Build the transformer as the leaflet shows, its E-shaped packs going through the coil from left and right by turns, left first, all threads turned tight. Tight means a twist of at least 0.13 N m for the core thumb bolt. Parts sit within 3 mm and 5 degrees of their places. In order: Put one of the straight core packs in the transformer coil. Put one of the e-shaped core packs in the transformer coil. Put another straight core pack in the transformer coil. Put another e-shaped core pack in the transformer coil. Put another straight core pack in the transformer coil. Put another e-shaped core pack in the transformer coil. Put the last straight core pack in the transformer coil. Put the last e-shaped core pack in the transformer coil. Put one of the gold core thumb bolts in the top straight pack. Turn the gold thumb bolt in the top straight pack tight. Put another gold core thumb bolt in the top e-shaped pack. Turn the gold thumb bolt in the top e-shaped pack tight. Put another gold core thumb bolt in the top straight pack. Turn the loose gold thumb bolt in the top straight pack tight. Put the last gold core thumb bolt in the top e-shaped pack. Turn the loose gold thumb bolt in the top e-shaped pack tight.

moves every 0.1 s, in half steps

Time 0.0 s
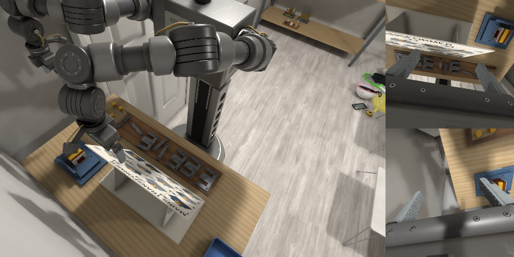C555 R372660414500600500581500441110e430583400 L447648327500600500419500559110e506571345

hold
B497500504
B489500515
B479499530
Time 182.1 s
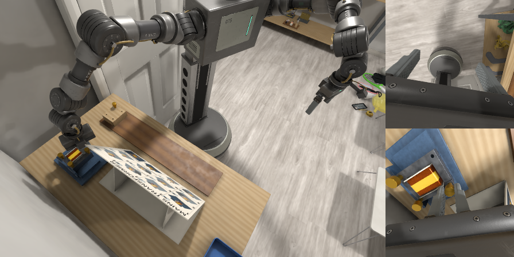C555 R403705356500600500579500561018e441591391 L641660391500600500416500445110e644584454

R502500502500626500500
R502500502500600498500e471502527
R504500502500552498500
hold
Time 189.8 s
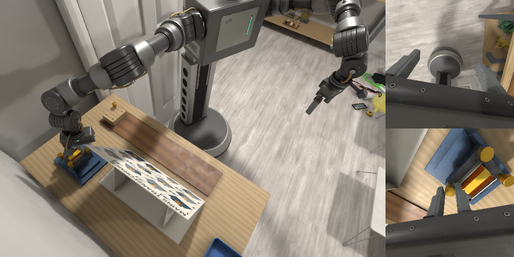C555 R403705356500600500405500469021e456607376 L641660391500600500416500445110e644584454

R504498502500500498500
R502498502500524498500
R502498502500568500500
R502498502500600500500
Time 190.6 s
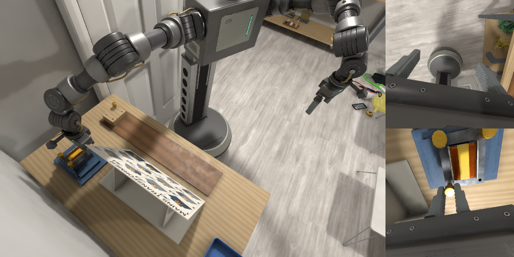C555 R403705356499600500421499561018e452600380 L641660391500600500416500445110e644584454

R502498502500614498500
R502498502500614500500
R502498502500614500500
R502498502500612500500
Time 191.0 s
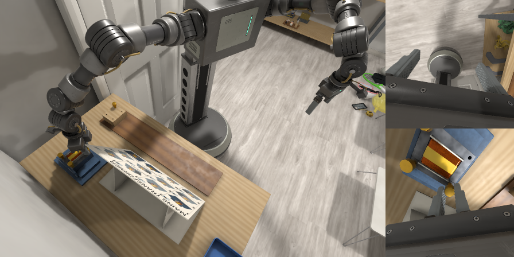C555 R403705356500600500490500599018e447595384 L641660391500600500416500445110e644584454

R502498502500612500500
R502498502498614500500
R502498502498612500500
R502498502500612500500
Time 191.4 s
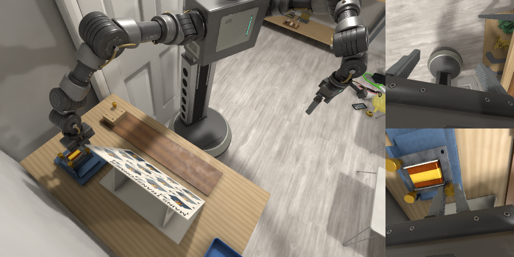C555 R403705356499600500565500576018e443592389 L641660391500600500416500445110e644584454

R502498502500612498500
R502498502498612498500
R502498502498610500500
R502498502500586500500
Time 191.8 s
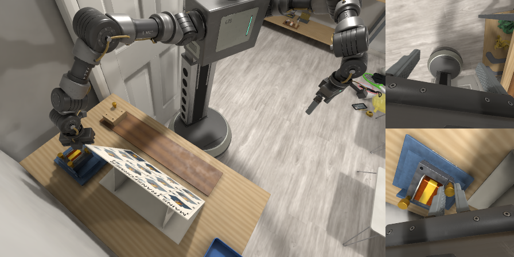C555 R403706356500600500600500507018e437591394 L641660391500600500416500445110e644584454

R502498502500546500500
hold
hold
R502498502500500500510
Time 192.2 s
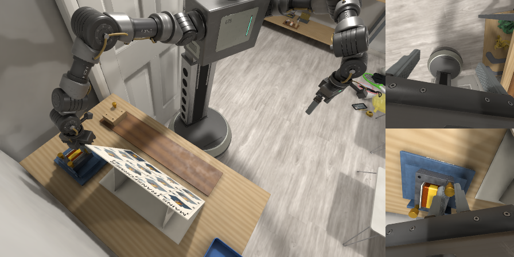C555 R403706356500600500599500487018e436591395 L641660391500600500416500445110e644584454

R502498502500500500507
hold
hold
R500500500500492500500
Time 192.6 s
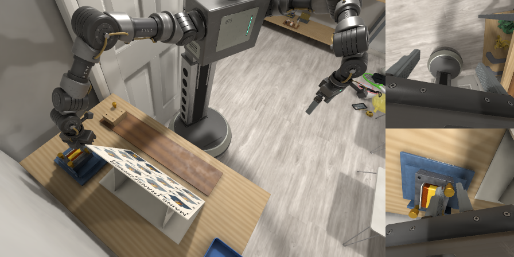C555 R403705356500600500599500486025e436591395 L641660391500600500416500445110e644584454

R500500500500454500500
R500500500500414500500
R500500500500394500500
R500498500500388500500
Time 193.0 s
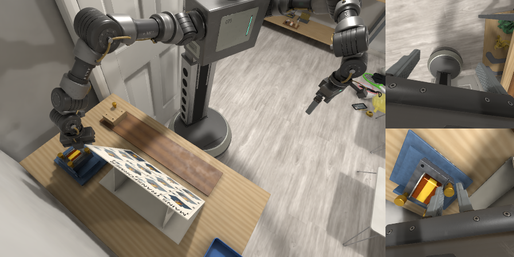C555 R403706356500600500596500526025e439592392 L641660391500600500416500445110e644584454

R500500500500388500500
R500500500500388500500
R500500500500388500500e521508481
R502498502500388500500
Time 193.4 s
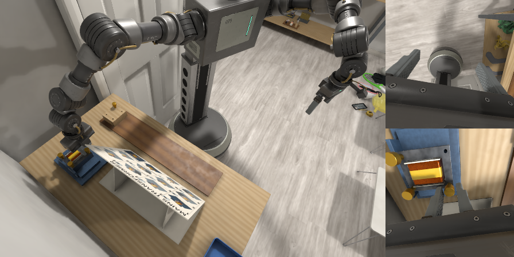C555 R403706356500600500539500592025e444593387 L641660391500600500416500445110e644584454

R502498502500388500500
R500498502500388500500
R500500500500390500500
R500500500500388500500
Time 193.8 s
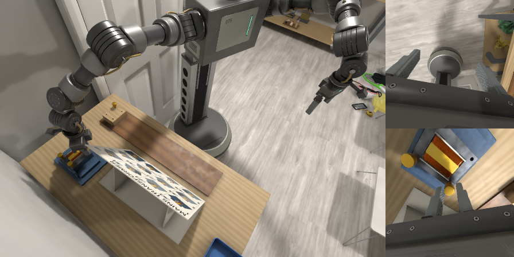C555 R403705356500600500461500592025e449596383 L641660391500600500416500445110e644584454

R500500500500390500500
R500500500500388500500
R500500500500388500500
R500500500500390500500
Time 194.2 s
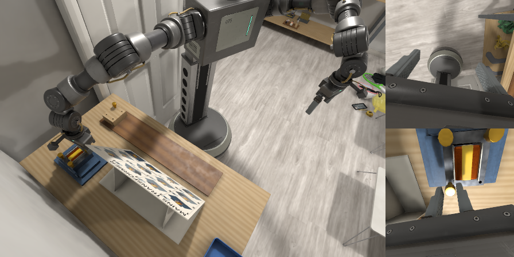C555 R403705356500600500407500536025e453602378 L641660391500600500416500445110e644584454

R500500500500390500500
R500498500500396500474e508522490
R500498502500434500500
R502500500500474498500
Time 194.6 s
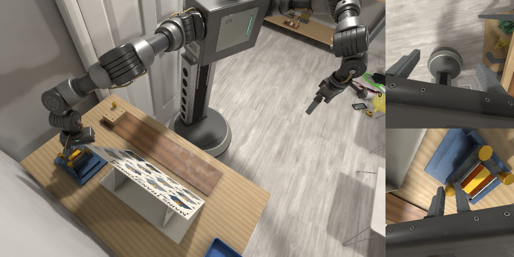C555 R403705356499600500404499472020e456607376 L641660391500600500416500445110e644584454

hold
R502500502500508500500
R502500502500546500500
R502500502500588500500
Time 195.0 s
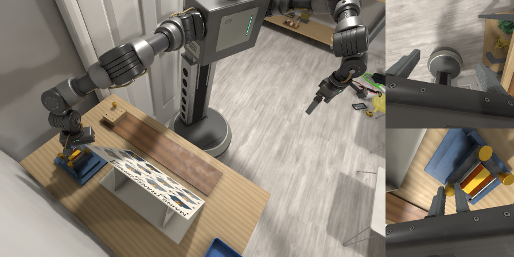C555 R403705356500600500402500479018e455606376 L641660391500600500416500445110e644584454

R502500502500608500500
R502500502500614500500
R502500502500616500500
R502500502500616500500
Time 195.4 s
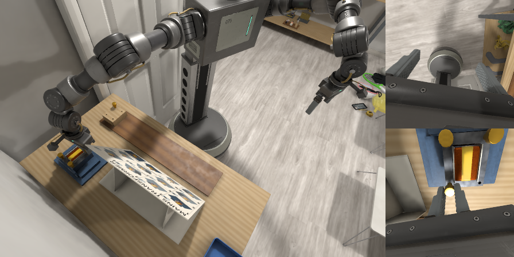C555 R403705356500600500415499553018e452601379 L641660391500600500416500445110e644584454

R502500502498616500500
R502500502498614500500
R502500502500614498500
R502500502500614498500
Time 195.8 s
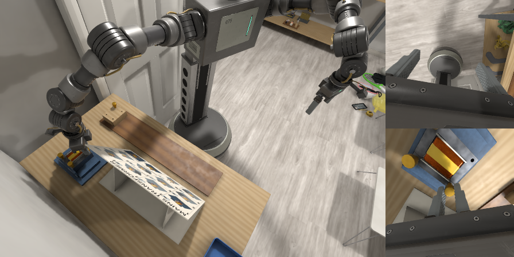C555 R403706356499600500470500595018e448596383 L641660391500600500416500445110e644584454

R502500502500614498500
R502500502500614500500
R502500502500614500500e469484529
R502500502498612500500
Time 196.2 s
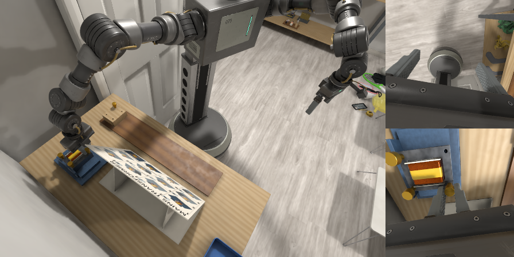C555 R403706356500600500548500588018e443593388 L641660391500600500416500445110e644584454

R502500502498610500500
R502500502500612500500
R502500502500614498500
R502500502500606498500
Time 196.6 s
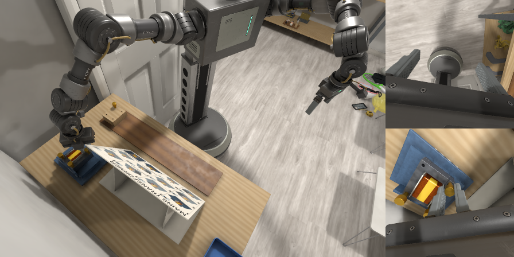C555 R403706356499600500596500527018e438592393 L641660391500600500416500445110e644584454

R502500502500568500500
R502500502500528500500
hold
hold
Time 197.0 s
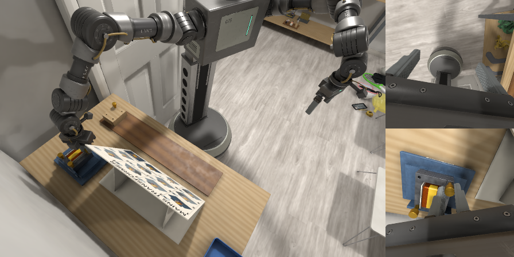C555 R403706356500600500599500486018e436592395 L641660391500600500416500445110e644584454

R502500502500498500510
R502500502500498500508
hold
hold
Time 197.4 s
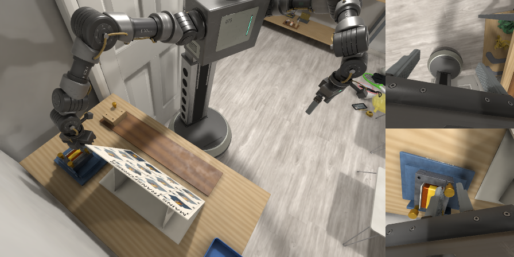C555 R403706356500600500599500487026e436592395 L641660391500600500416500445110e644584454

R500498500500492500500
R500498500500454500500
R500498500500414500500
R500500500500394500500
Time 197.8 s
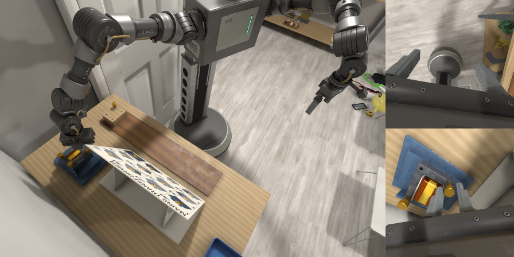C555 R403706356500600500596500527026e438591393 L641660391500600500416500445110e644584454

R500500500500388500500
R500500500500388500500
R500498502500388500500
R502498500500386500500
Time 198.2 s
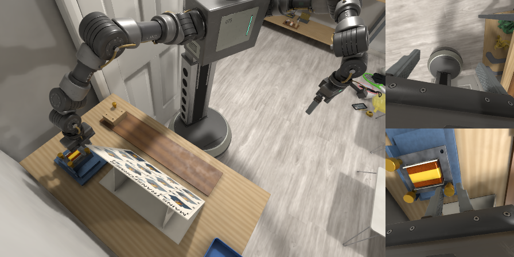C555 R403705356500600500548500588026e443593388 L641660391500600500416500445110e644584454

R500500502500386500500
R500500500500388500500
R500498500500388500500
R500500500500388500500
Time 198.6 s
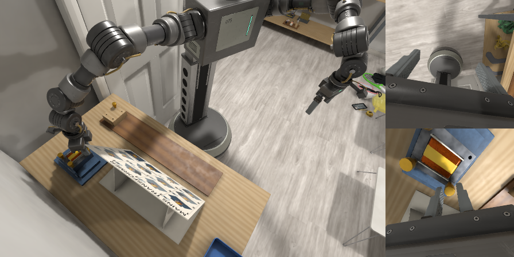C555 R403706356500600500469500595026e449596383 L641660391500600500416500445110e644584454

R500500500500388500500
R500500500500388500500e515520484
R500498500500388500500
R500498500500388500500
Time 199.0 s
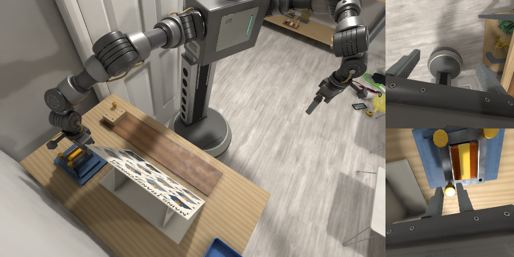C555 R403706356500600500415500552026e452600379 L641660391500600500416500445110e644584454

R500500502500388500500
R500500502500388500500
R500500500500396498474
R502500500502432500500
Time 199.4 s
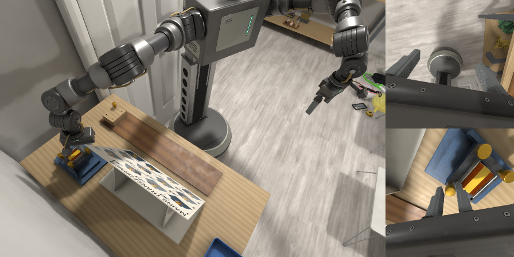C555 R403705356500600500403500476024e456607376 L641660391500600500416500445110e644584454

R500500502500474500500
hold
R502500502500508498500
R502500502500546500500
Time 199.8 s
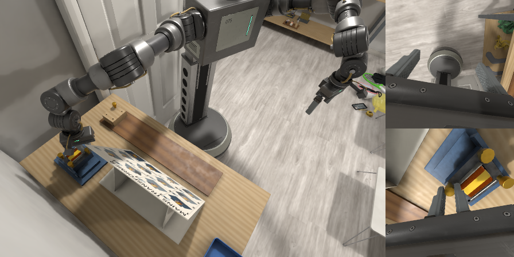C555 R403706356500600500406500466018e456608376 L641660391500600500416500445110e644584454

R502500502500588500500
R502500502500610500500
R502500502500616500500
R502500502500616500500e479466521
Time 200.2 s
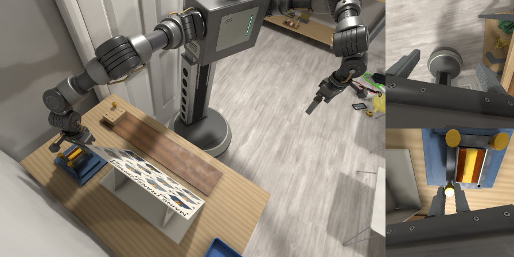C555 R403706356499600500410499543018e454603378 L641660391500600500416500445110e644584454

R502500502500616500500
R502500502498614500500
R502500502498614498500
R502500502500616498500
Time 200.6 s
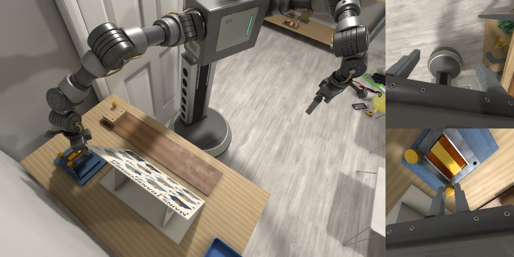C555 R403706356500600500468500595018e449597382 L641660391500600500416500445110e644584454

R502500502500614498500
R502500502500614500500
R502500502500614500500
R502500502500614500500
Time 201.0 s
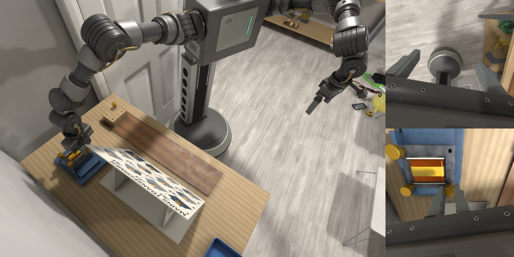C555 R403706356499600500538500592018e445593387 L641660391500600500416500445110e644584454

R502500502498612500500
R502500502498612500500
R502500502500612498500
R502500502500612498500
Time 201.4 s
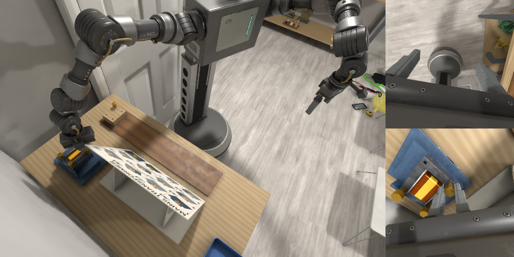C555 R403706356500600500593500537018e440592392 L641660391500600500416500445110e644584454

R502500502500608500500
R502500502500568500500
R504500502500526500500
hold
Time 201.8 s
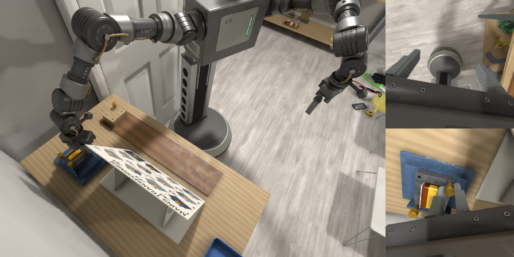C555 R403706356500600500599500487018e436592395 L641660391500600500416500445110e644584454

hold
R502500502500500500510
R502500502500500500507
hold
hold
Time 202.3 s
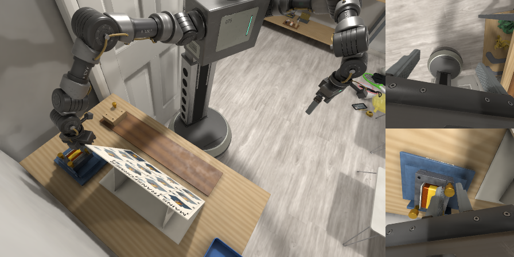C555 R403706356500600500599500486025e436592395 L641660391500600500416500445110e644584454

R500498500500490500500
R500498500500454500500
R500500500500412500500
R500500500500392500500
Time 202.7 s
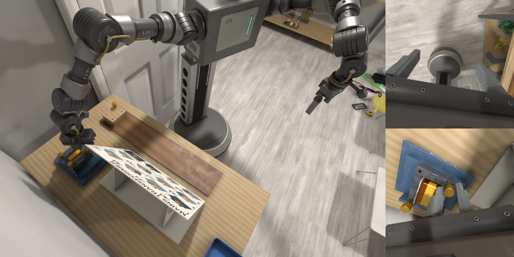C555 R403706356500600500600500508025e438592393 L641660391500600500416500445110e644584454

R500498500500386500500e517504483
R500498500500386500500
R500500500500386498500
R500500500500386500500
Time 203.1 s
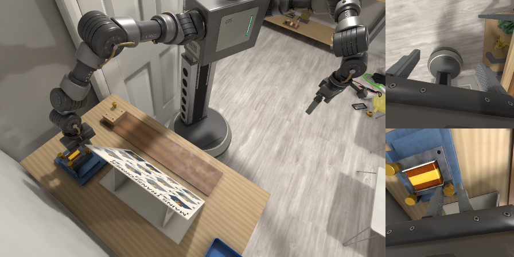C555 R403706356500600500563500578025e443593389 L641660391500600500416500445110e644584454

R500500502500386500500
R502500502500386500500
R502498500500388500500
R500498500500386500500
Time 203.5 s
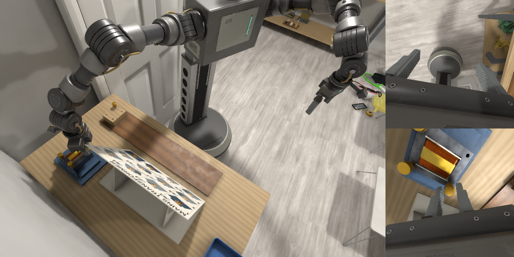C555 R404706356500600500476500597025e448596383 L641660391500600500416500445110e644584454

R500500500500386500500
R500500500500386500500
R500500500500386498500
R500500500500388498500
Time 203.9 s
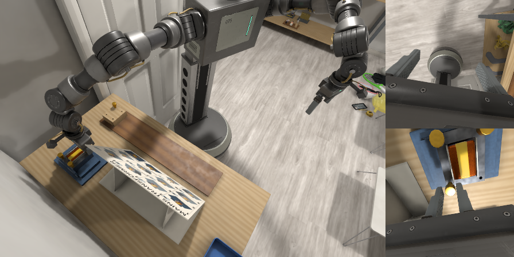C555 R403706356500600500413500549025e453601379 L641660391500600500416500445110e644584454

R500500502500386500500
R500498502500386500500
R500498500500392500475
R500500500500432500500
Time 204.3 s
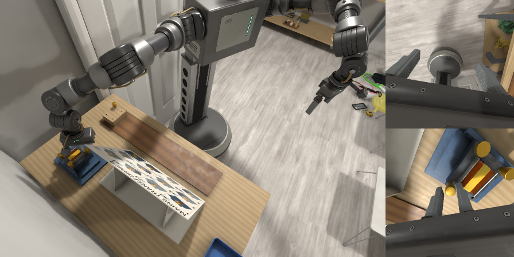C555 R403706356500600500404500472025e456607376 L641660391500600500416500445110e644584454

hold
R502500502500496498500
R502500502500508498500
R502500502500546500500
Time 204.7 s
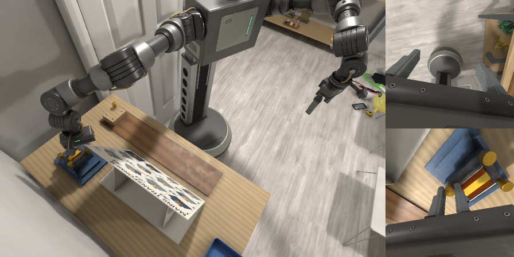C555 R403706356500600500408500462018e456608375 L641660391500600500416500445110e644584454

R502500502500588500500e488468514
R502500502500612500500
R502500502498616498500
R502500502498618498500
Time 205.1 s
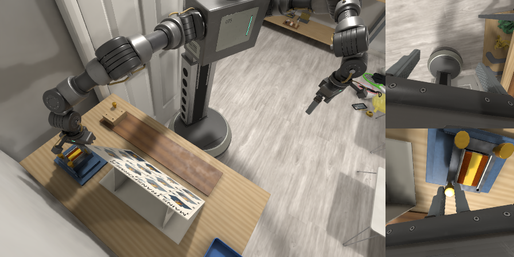C555 R403706356500600500404500529018e453602378 L641660391500600500416500445110e644584454

R502500502500618500500
R502500502500618500500
R504500502500616498500
R504500502500616498500
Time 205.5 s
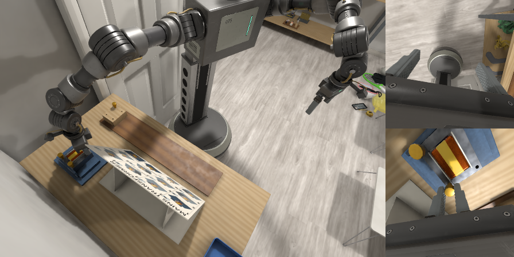C555 R403706356499600500448500585018e449597382 L641660391500600500416500445110e644584454

R504500502500614498500
R502500502500616500500
R504500502500618500500
R504500502498616498500
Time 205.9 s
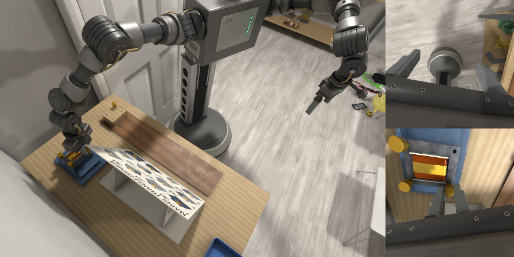C555 R403706356499600500526500596018e445594387 L641660391500600500416500445110e644584454

R504500502498614498500
R502500502500616498500
R502500502500616500500
R502500502500618500500
